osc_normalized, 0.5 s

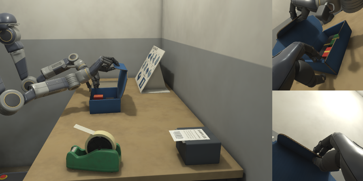R 676 -6 218, 97 12 -20, 20 3 98, 0, tips 15 41 123, 25 53 125, 4 53 125, -10 42 57, -22 41 51. L 538 134 72, 30 -31 -90, -61 67 -43, 40, tips 15 -19 125, 23 -74 126, 6 -75 125, -10 -40 66, -22 -39 59. Base. Camera 671 -1208 422, 8 96 -27, 100 -9 -1

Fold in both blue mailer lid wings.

[-0.002, 0.002, -0.019, 0.005, -0.044, 0.000, 1.00, -0.007, -0.021, 0.018, 0.004, 0.008, 0.008, -0.001, 0.012, 0.008, -0.001, 0.007, -0.006, 0.000, 0.000, 0.000, 0.000, 0.000, 0.000, 0.000, 0.000, 0.000, 0.21, 0.000, 0.000, 0.000, 0.000, 0.000, 0.000, 0.000, 0.000, 0.000, 0.000, 0.000, 0.000, 0.000, 0.000, 0.000, 0.000, 0.000, 0.000]
